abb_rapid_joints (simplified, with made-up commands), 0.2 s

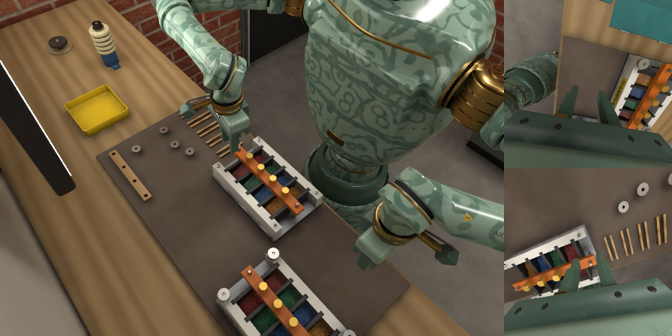R joints 103 36 -91 119 -123 108 58, 424 -117 929, 0 1 -100, -17 -99 -1, 30. L joints 110 67 -93 128 132 -112 7, 404 283 955, 0 0 -100, 100 0 0, 36. Torso joints 252. Base. Camera 737 325 1597, -37 -43 -82, -76 65 1
T_ROB_R: MoveAbsJ [103.5,36.1,-90.9,119.3,-122.9,107.7,58.4], v10, fine, tool0;
T_ROB_R: g_MoveTo 29.9;
T_ROB_L: MoveAbsJ [109.8,67.4,-92.6,127.8,132.4,-112.3,7.0], v10, fine, tool0;
T_ROB_L: g_MoveTo 36.3;
Set_torso [252.3];
Set_base [0.0,0.0,0.0];

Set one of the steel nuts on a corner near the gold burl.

T_ROB_R: MoveAbsJ [101.1,42.5,-92.6,117.0,-125.1,105.9,59.0], v300, fine, tool0;
Set_base [-0.1,0.0,0.0];
